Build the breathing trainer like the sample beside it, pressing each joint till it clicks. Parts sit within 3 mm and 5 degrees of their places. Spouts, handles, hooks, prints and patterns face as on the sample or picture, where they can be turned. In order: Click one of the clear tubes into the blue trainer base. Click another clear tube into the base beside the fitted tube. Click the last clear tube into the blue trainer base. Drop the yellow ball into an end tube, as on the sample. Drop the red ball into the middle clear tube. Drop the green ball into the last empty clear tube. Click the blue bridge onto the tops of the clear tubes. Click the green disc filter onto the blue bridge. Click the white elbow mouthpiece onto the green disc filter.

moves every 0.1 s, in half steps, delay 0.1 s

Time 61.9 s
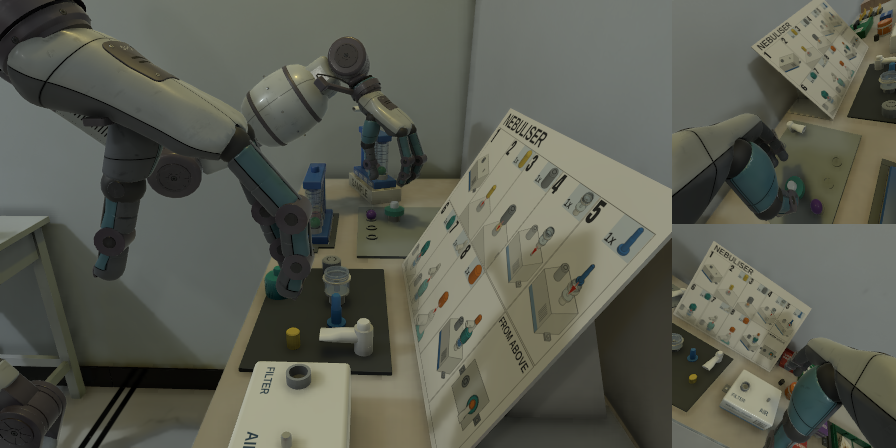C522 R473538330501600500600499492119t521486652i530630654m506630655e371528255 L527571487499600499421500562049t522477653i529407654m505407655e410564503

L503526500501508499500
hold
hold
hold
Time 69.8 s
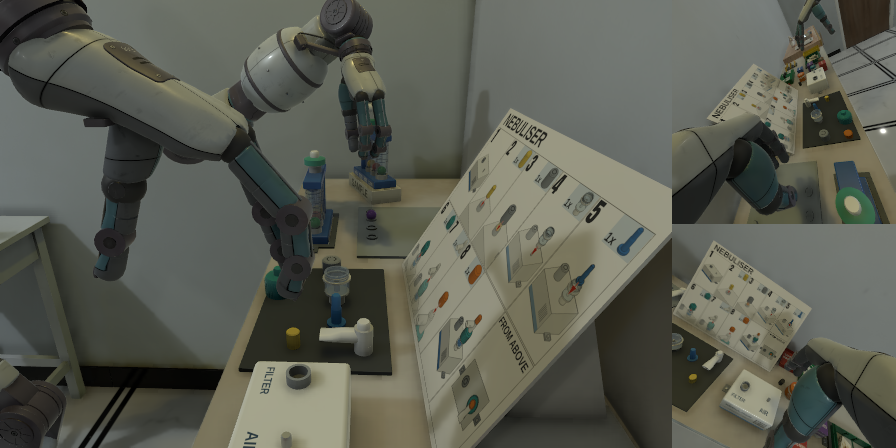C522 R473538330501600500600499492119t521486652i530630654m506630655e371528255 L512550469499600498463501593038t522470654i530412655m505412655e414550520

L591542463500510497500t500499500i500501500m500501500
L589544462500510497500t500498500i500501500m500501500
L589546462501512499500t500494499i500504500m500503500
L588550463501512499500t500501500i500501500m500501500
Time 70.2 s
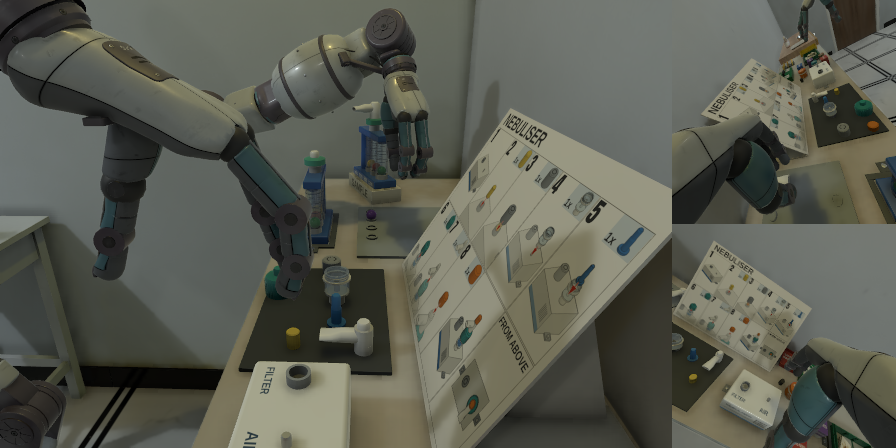C522 R473538330501600500600499492119t521486652i530630654m506630655e371528255 L531558461498600498471501596032t522468653i530415654m505415654e427543508

L585552466500510497500
L575558470501510496500
L562558475501508496500
L541550485501506499500
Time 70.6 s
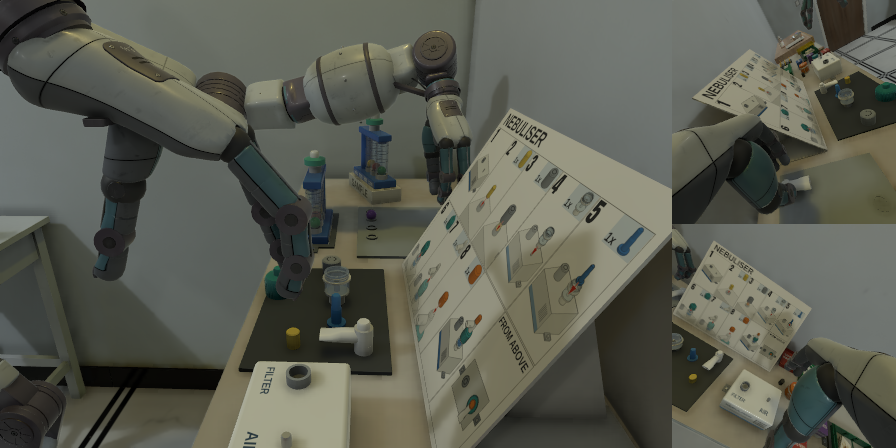C522 R473538330501600500600499492119t521486652i530630654m506630655e371528255 L548569454498600499479501598031t522468653i530416654m505416654e440532494

L521538493501504499500
L507522499
hold
L500500500500500497500
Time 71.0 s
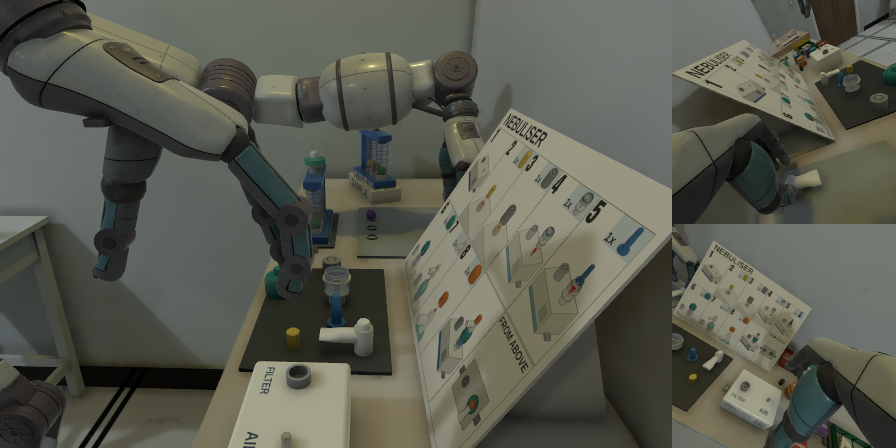C522 R473538330501600500600499492119t521486652i530630654m506630655e371528255 L554577452498600499482500598032t521468653i530416654m505416654e445527487

hold
hold
L500512500
L500522500
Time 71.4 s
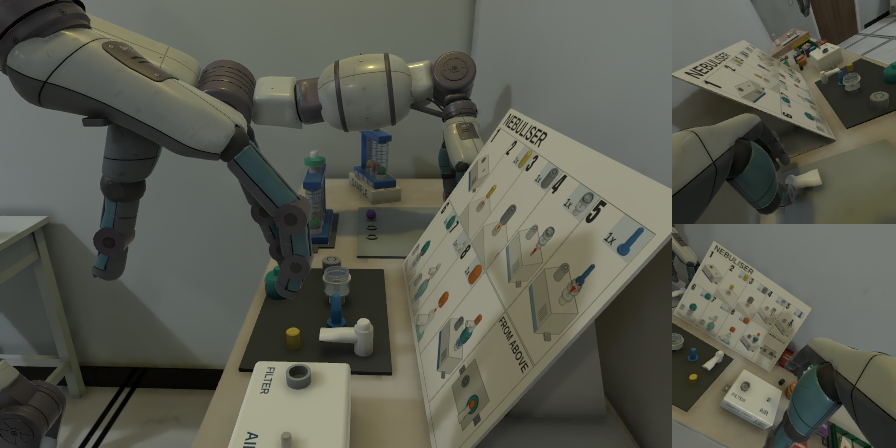C522 R473538330501600500600499492119t521486652i530630654m506630655e371528255 L554577452499600499482501598032t521468653i530416654m505416654e444528487

L500534500
L500538500t500499500i500501500m500501500
L499536499
L499526499t500493498i500504499m500502499
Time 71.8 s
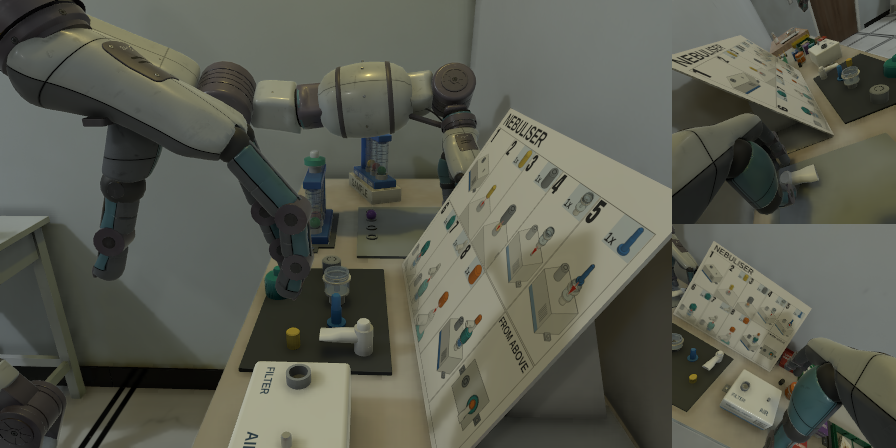C522 R473538330501600500600499492119t521486652i530630654m506630655e371528255 L554583452499600499482501598031t521468653i530416654m505416654e444529486

L500514500t500498500i500502500m500502500
Lt500496500i500503500
Lt501492499i500505499m500503500
Lt500500501i500501500m500502500
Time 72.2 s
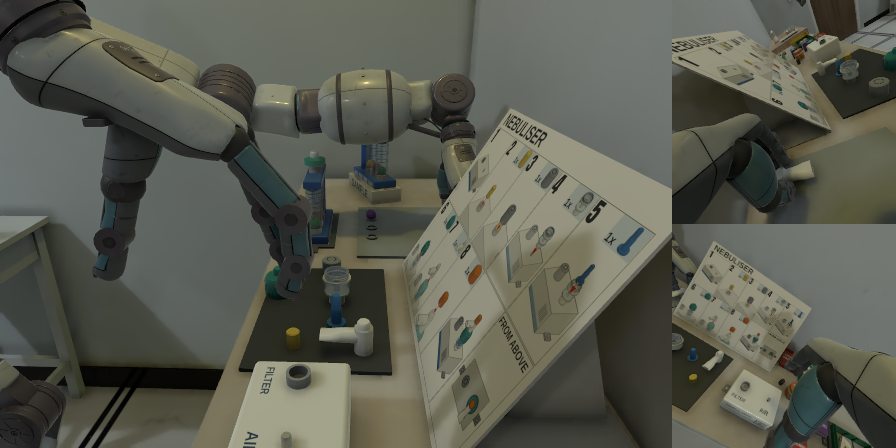C522 R473538330501600500600499492119t521486652i530630654m506630655e371528255 L554587452499600499482501598025t522464653i530419654m505418654e444529485

Lt500499501i500503501m500504501
Lt499504501m500504500
Li500504500m500505500
Lt500494498i500503499m500501499
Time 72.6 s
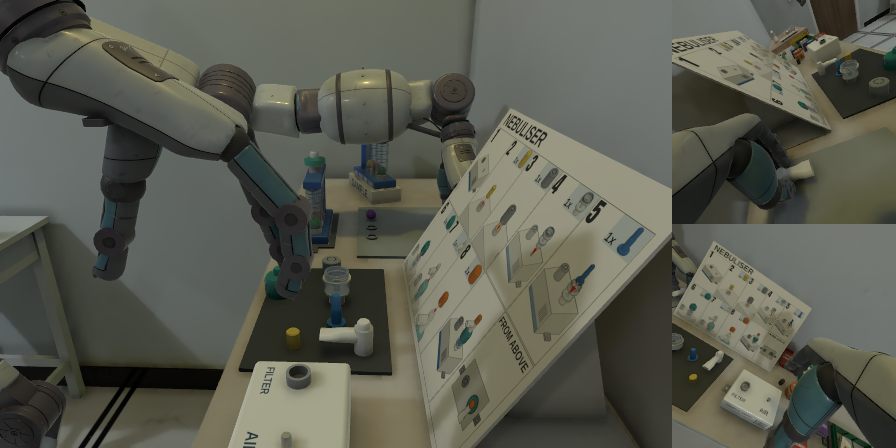C522 R473538330501600500600499492119t521486652i530630654m506630655e371528255 L554586452499600499482501598020t522463653i530423655m505422655e444529485

Lt501486496i500506497m501503498
L500498500t501488497i500504498
L500484500t501488497i500506498m500505498
L499468501t501486497i500508498m500506498
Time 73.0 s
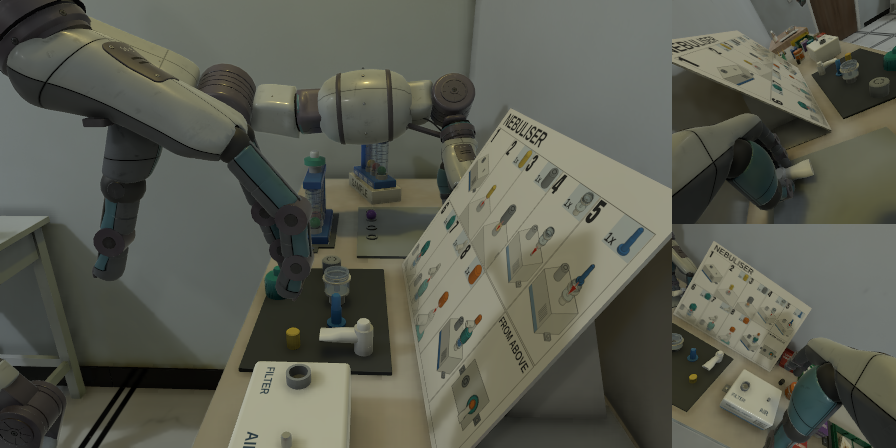C522 R473538330501600500600499492119t521486652i530630654m506630655e371528255 L554586452499600499482501598016t522460652i530425654m506422654e444529485

L484446507t501485496i499509497
L466432514t501485496m501507498
L446426523t501483495i499511496m501508497
L432430528t502481494i500512496m500509497
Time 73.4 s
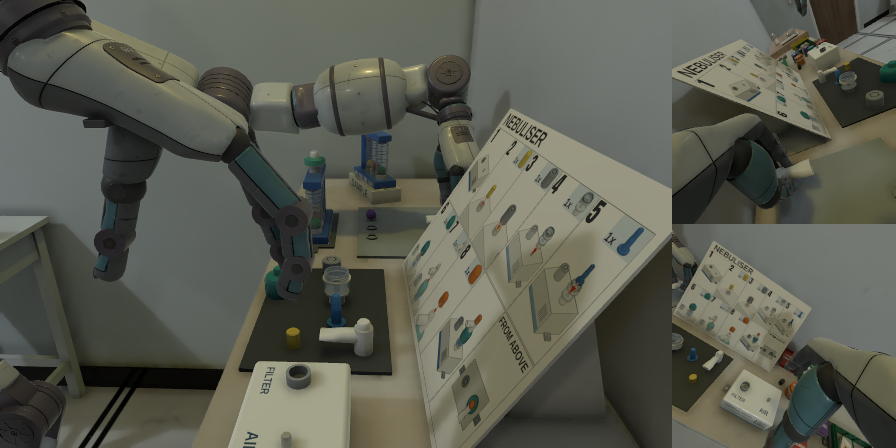C522 R473538329501600500600499492119t521486652i530630654m506630655e371528255 L551576453500600500482500598015t522459653i529425654m506422654e442532490

L422438532t502478492i500513495m500510496
L419444532t502477492i500514495
L415448534m501510496
L414452535
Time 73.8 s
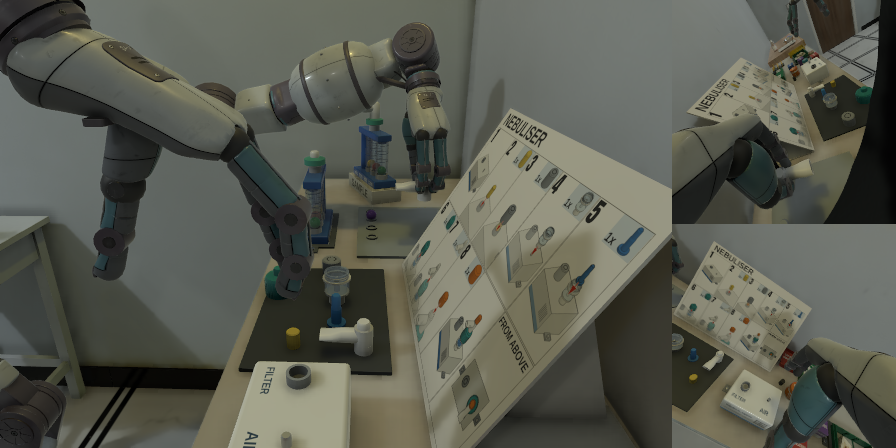C522 R473538330501600500600499492119t521486652i530630654m506630655e371528255 L536563459501600500482500598014t522459653i530426654m505422654e432540503

L412454537
L412456537e449514562
L412456537e445496581
L411458538e443492582
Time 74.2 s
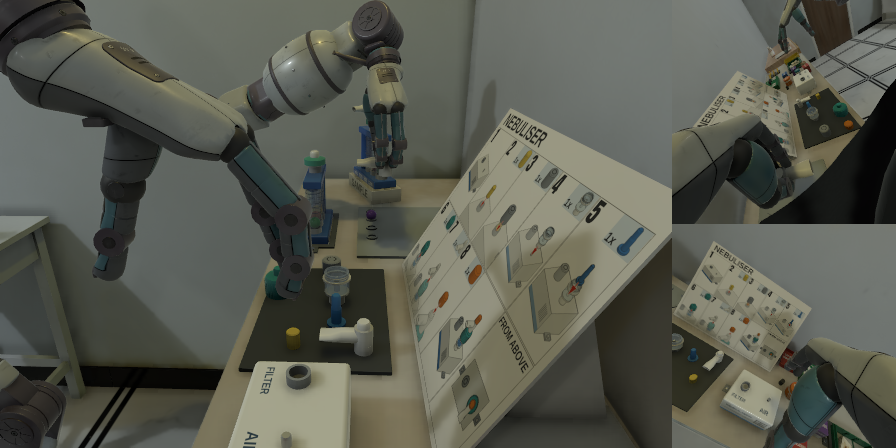C522 R473538330501600500600499492119t521486652i530630654m506630655e371528255 L518553467501600500482501598014t522459653i530426654m506422654e421546516

L408460538e439484586
L409466537e436478586
L414468535e436482575
L422480532
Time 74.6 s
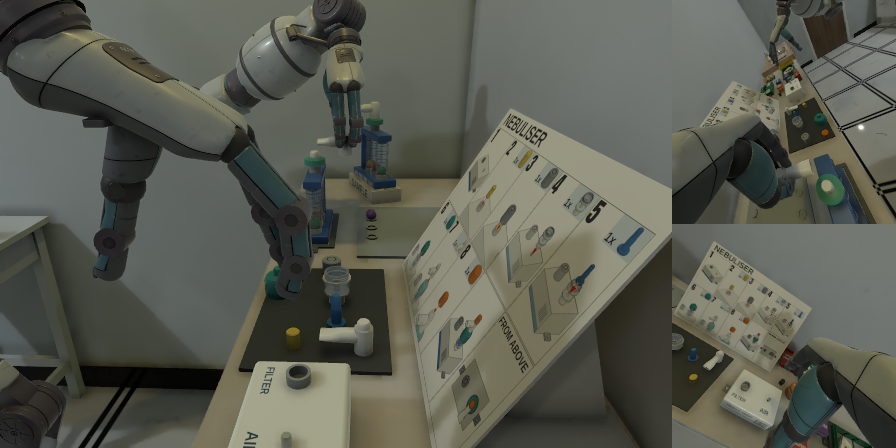C522 R473538330501600500600499492119t521486652i530630654m506630655e371528255 L499544474501600500482500598014t522459653i530426654m506422654e408542534

L442496524
L466506514
L486510506
Lt501483495i499510497m500509497
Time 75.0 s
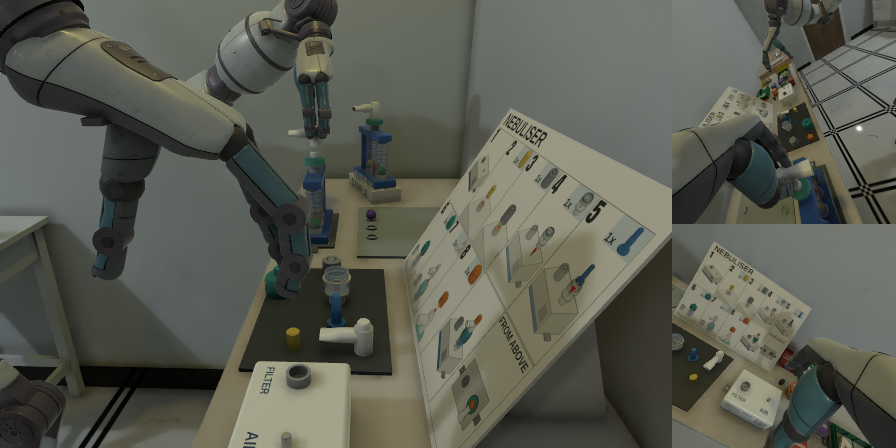C522 R473538330501600500600499492119t521486652i530630654m506630655e371528255 L487542479500600499482501598014t522459653i530426654m506422654e398542542

Lt501485495i499509497m500508497
hold
hold
L499506501496502501500
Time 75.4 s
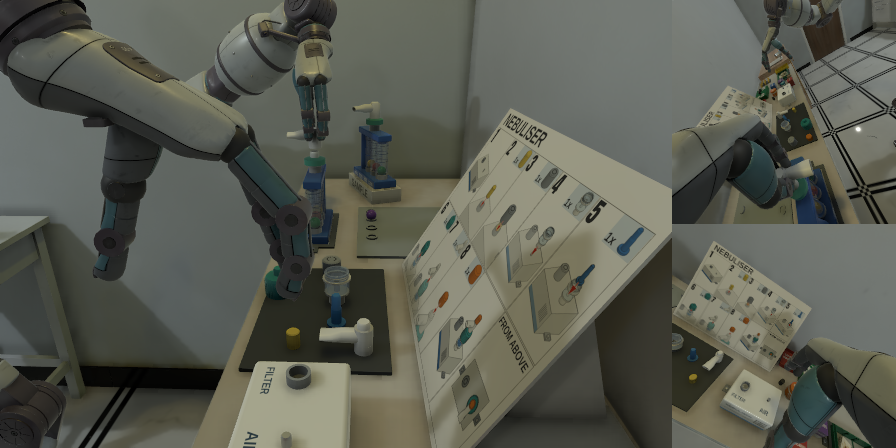C522 R473538330501600500600499492119t521486652i530630654m506630655e371528255 L486543479500600499482501598015t522459653i529426654m505422654e397542543

L499510504493506501500
L499514504
L500512503
L500512500
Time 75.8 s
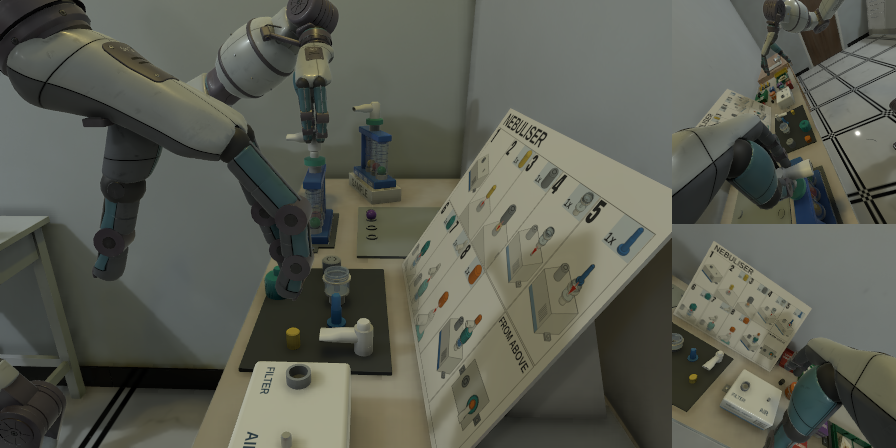C522 R473538330501600500600499492119t521486652i530630654m506630655e371528255 L486544480499600496485504599015t522459653i529426654m505422654e396544542

L499512499
L499516499
L500520500t502481495i500511497m501508497
L503526500499500501500t502479494i500512496m501509497
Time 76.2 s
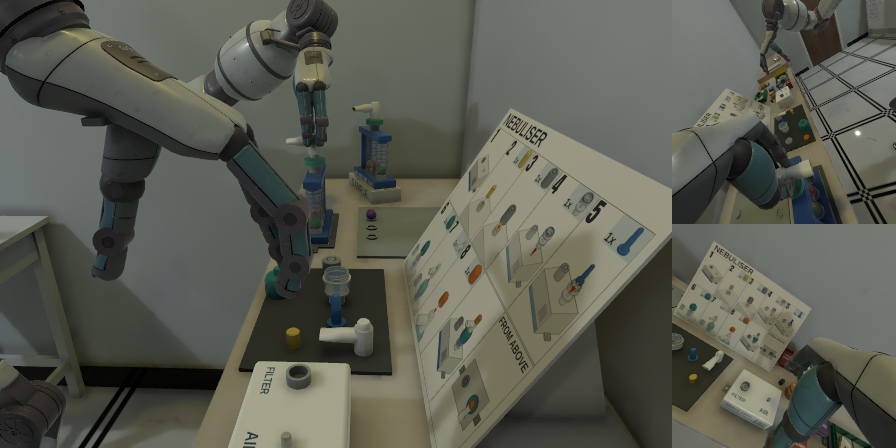C522 R473538330501600500600499492119t521486652i530630654m506630655e371528255 L486546480499600496485504599015t522460652i529426654m505423654e395544542

L503534500t502476492i500514495m501510496
L503544500m501508497
L503550500
L503546500
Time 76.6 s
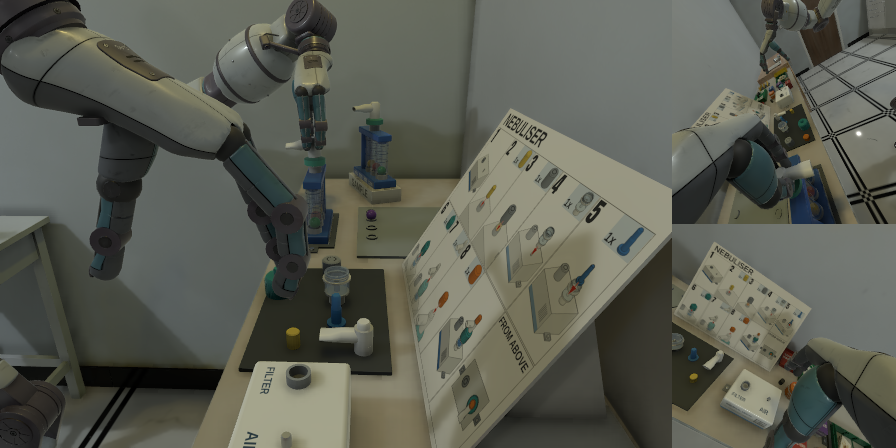C522 R472538330501600500600499492119t521486652i530630654m506630655e371528255 L486548480500600495485505599014t522459653i530427654m506423653e394545542

hold
hold
hold
L503526500t502482495i500510497m500506499
L503510500t501494498i500504499m500502499
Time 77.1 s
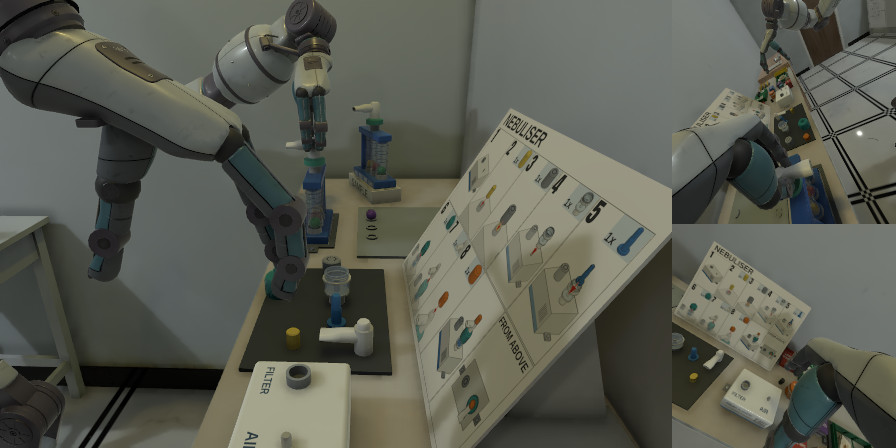C522 R472538329501600500600499492119t521486652i530630654m506630655e371528255 L486548480500600495485505599014t521459652i530426653m506423653e394545542

L503508500t500501500i500499500m500500499
L501508499
Lt499501500i500499500m500499500
Li500499500
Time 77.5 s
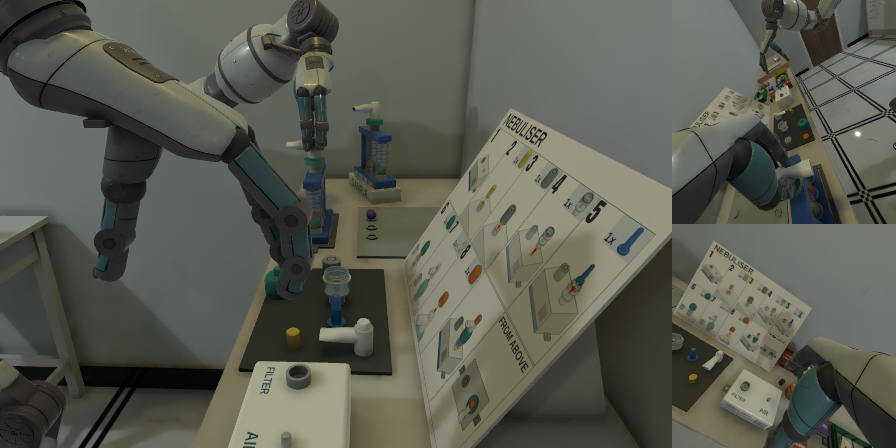C522 R473538330501600500600499492119t521486652i530630654m506630655e371528255 L486548480499600495485504599017t522461652i530425654m506421653e395545542

Lt500502500i500497500m500497501
L501504501t500502500i500497500m500496500
Lt500502500
Lt500502500i500498500m500499500
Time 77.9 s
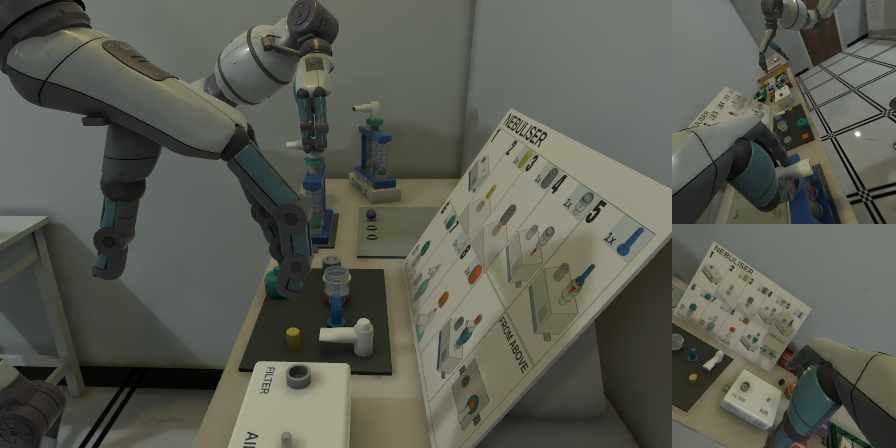C522 R473538330501600500600499492119t521486652i530630654m506630655e371528255 L486549480499600495485504599022t521463653i530422654m506419654e395545542

Lt500502500i500497500
L500498500t500503501i500496501m500499501
L500482500t500507501i500493501m500495501
L499462499t500510501i500490501m500491501
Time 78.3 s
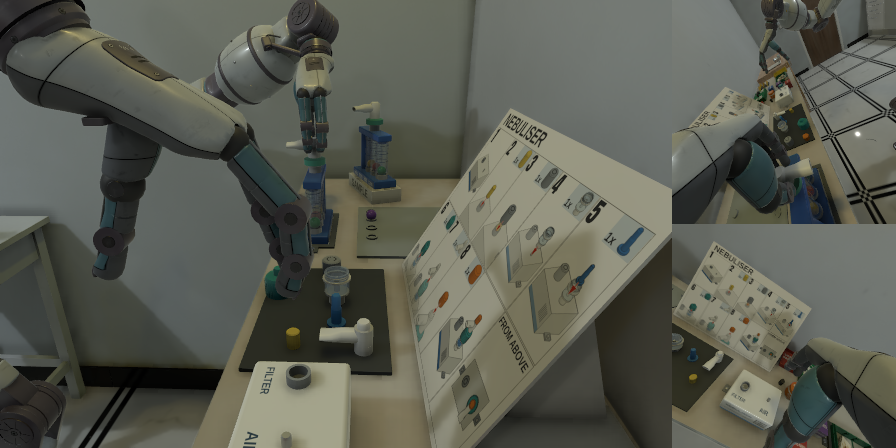C522 R473538330501600500600499492119t521486652i530630654m506630655e371528255 L486548480499600495485504599028t521466653i530418654m506417654e395545542

L489434500t500511500i500489500m500489500
L475416503t500512500i500489500m500489500e507448535
L452416506t500512500i500489500m500489500e487442549
L434430507t500512500i500489500m500489500
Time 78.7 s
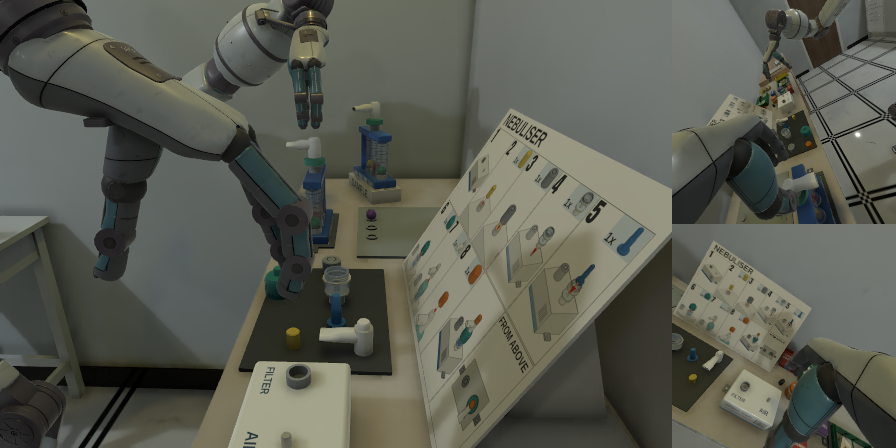C522 R473538330501600500600499492119t521486652i530630654m506630655e371528255 L483534480499600496485504599055t521480653i530405655m506404655e397539545

L438456506t500511500i500489500m500489500
L456476504t500511500i500489500m500489500
L479492501t500509500i500491500m500491500
hold
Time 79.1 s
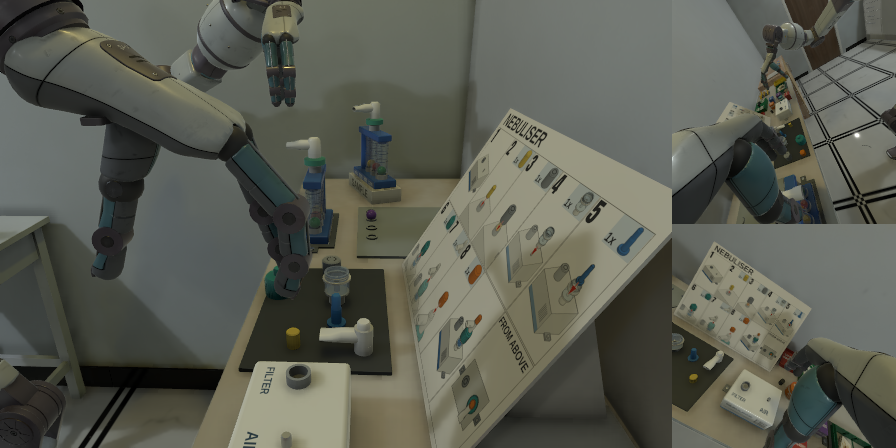C522 R473538330501600500600499492119t521486652i530630654m506630655e371528255 L471525481499600496485504599083t521493654i530390655m506390655e391533553

L500502500
hold
hold
hold
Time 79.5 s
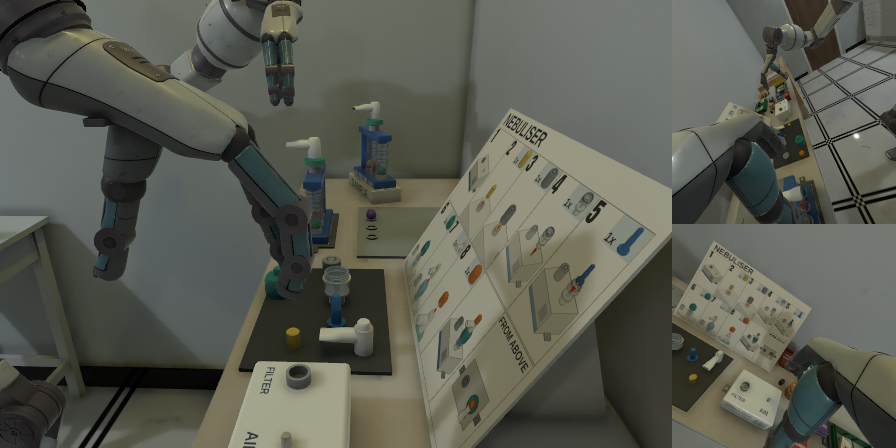C522 R473538330501600500600499492119t521486652i530630654m506630655e371528255 L471525481499600495485504599090t521498654i530387655m506387655e391533553

hold
hold
hold
hold
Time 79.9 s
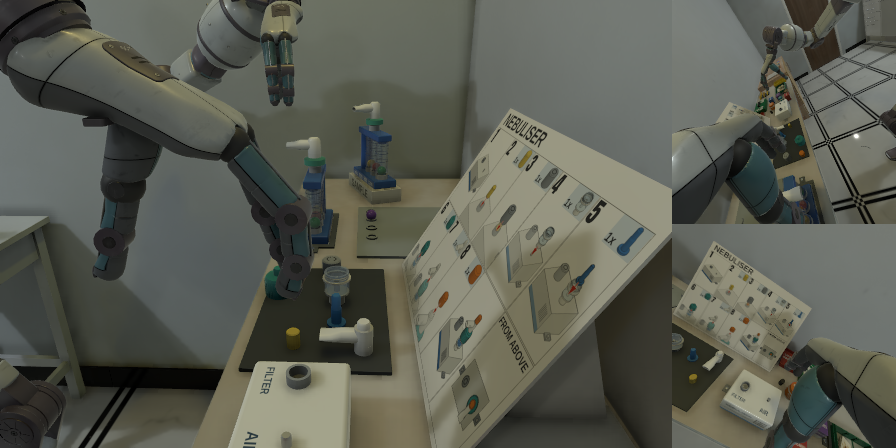C522 R473538330501600500600499492119t521486652i530630654m506630655e371528255 L471525481499600495485504599090t521498654i530387655m506387655e391533553

hold
hold
hold
hold
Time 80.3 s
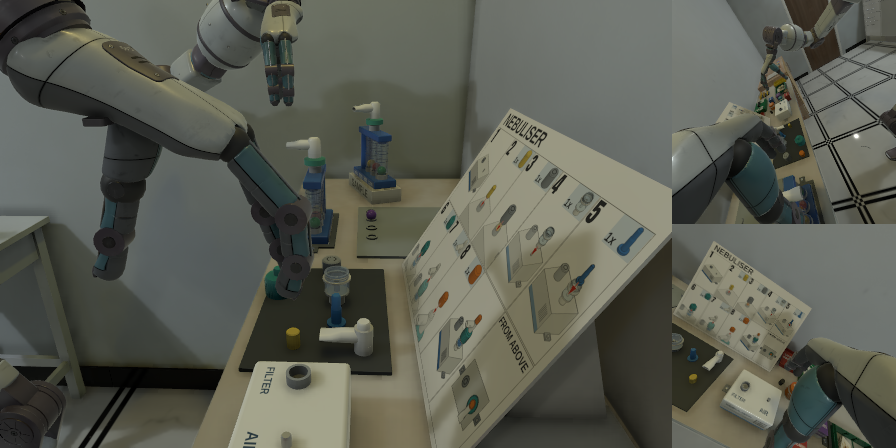C522 R473538330501600500600499492119t521486652i530630654m506630655e371528255 L471525481499600495485504599090t521498654i530387655m506387655e391533553

done
